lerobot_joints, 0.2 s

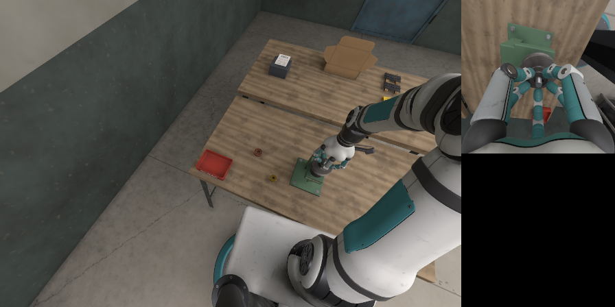R joints 5 16 127 0 37 -136, 468 -35 239, 0 0 -100, -66 75 0, 31, tips 0 -23 146, 23 -6 147, 14 20 147, -14 19 146, -22 -7 146. Torso joints 754. Camera 6 209 924, 47 16 -87, 33 -94 0
{"j1.pos": 5.0, "j2.pos": 15.8, "j3.pos": 127.2, "j4.pos": -0.2, "j5.pos": 37.1, "j6.pos": -136.1, "grip.pos": 20, "thumb_x.pos": 0.0, "thumb_y.pos": -23.2, "thumb_z.pos": 146.3, "index_x.pos": 22.8, "index_y.pos": -6.2, "index_z.pos": 146.6, "middle_x.pos": 13.6, "middle_y.pos": 19.7, "middle_z.pos": 146.6, "ring_x.pos": -13.9, "ring_y.pos": 19.2, "ring_z.pos": 146.1, "little_x.pos": -22.4, "little_y.pos": -6.8, "little_z.pos": 146.4, "t1.pos": 754.4}

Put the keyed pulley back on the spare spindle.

{"j1.pos": 4.1, "j2.pos": 11.7, "j3.pos": 126.8, "j4.pos": -0.2, "j5.pos": 41.6, "j6.pos": -136.2, "grip.pos": 29, "thumb_x.pos": 0.0, "thumb_y.pos": -32.2, "thumb_z.pos": 146.3, "index_x.pos": 30.8, "index_y.pos": -9.2, "index_z.pos": 146.6, "middle_x.pos": 18.5, "middle_y.pos": 26.7, "middle_z.pos": 146.6, "ring_x.pos": -18.9, "ring_y.pos": 26.2, "ring_z.pos": 146.1, "little_x.pos": -30.4, "little_y.pos": -9.8, "little_z.pos": 146.4, "t1.pos": 754.5}
